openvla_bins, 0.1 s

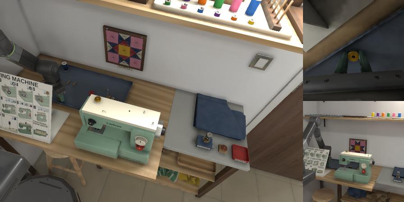R -523 -17 1070, -12 63 77, -73 -58 36, 25. Base. Camera 892, 12 -63 -77

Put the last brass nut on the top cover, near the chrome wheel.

129 125 124 128 128 128 39 128 128 128
